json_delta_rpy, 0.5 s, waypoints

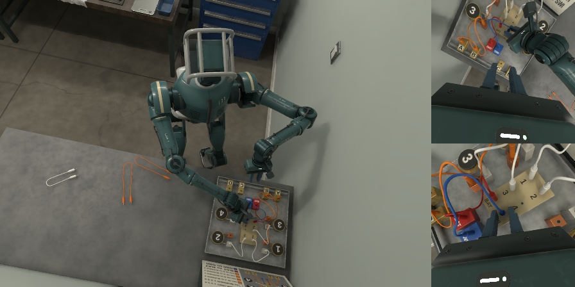R 634 120 846, 41 45 -79, 74 -67 0, 23. L 487 147 1061, 34 -3 -94, -8 -100 0, 27. Base. Camera 753 -244 2203, -37 20 -91, 22 97 12

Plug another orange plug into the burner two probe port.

{"right": {"position": {"x": -17.8, "y": -18.3, "z": 32.3}, "rotation": {"roll": 0.0, "pitch": 0.0, "yaw": 0.4}, "grip": 0.25}, "base": {"forward": -0.1, "left": -0.1, "turn_left": 0.0}}
